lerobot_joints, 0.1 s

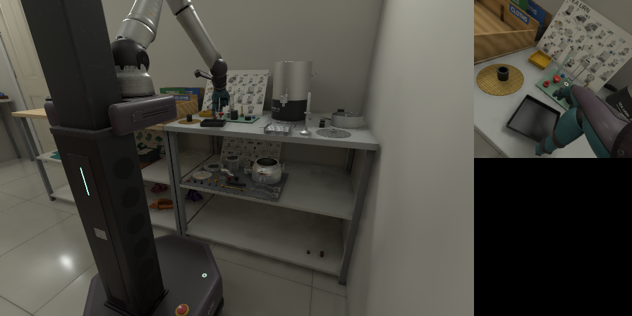R joints -3 39 -26 115 97 39 -110, 518 -45 852, -4 16 -99, 97 23 0, 96, tips 15 -11 123, 24 105 124, 6 105 125, -10 40 67, -22 39 60. Torso joints 663. Base. Camera -484 -578 1044, 86 36 -37, 38 -92 -2
{"j1.pos": -3.2, "j2.pos": 39.3, "j3.pos": -25.9, "j4.pos": 114.7, "j5.pos": 97.5, "j6.pos": 38.8, "j7.pos": -110.1, "grip.pos": 100, "thumb_x.pos": 15.0, "thumb_y.pos": -11.3, "thumb_z.pos": 123.0, "index_x.pos": 23.8, "index_y.pos": 105.4, "index_z.pos": 124.3, "middle_x.pos": 6.1, "middle_y.pos": 105.5, "middle_z.pos": 125.3, "ring_x.pos": -9.7, "ring_y.pos": 39.8, "ring_z.pos": 66.7, "little_x.pos": -21.6, "little_y.pos": 39.2, "little_z.pos": 59.7, "t1.pos": 662.8, "forward.pos": 0.0, "left.pos": 0.0, "turn_left.pos": 0.0}

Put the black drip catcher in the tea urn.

{"j1.pos": -0.1, "j2.pos": 44.6, "j3.pos": -25.1, "j4.pos": 111.8, "j5.pos": 100.2, "j6.pos": 41.1, "j7.pos": -114.1, "grip.pos": 100, "thumb_x.pos": 14.9, "thumb_y.pos": -12.0, "thumb_z.pos": 123.1, "index_x.pos": 23.1, "index_y.pos": 105.6, "index_z.pos": 124.3, "middle_x.pos": 6.1, "middle_y.pos": 105.3, "middle_z.pos": 125.3, "ring_x.pos": -9.8, "ring_y.pos": 39.8, "ring_z.pos": 66.5, "little_x.pos": -21.5, "little_y.pos": 39.3, "little_z.pos": 59.6, "t1.pos": 662.9, "forward.pos": -0.1, "left.pos": -0.3, "turn_left.pos": 0.0}
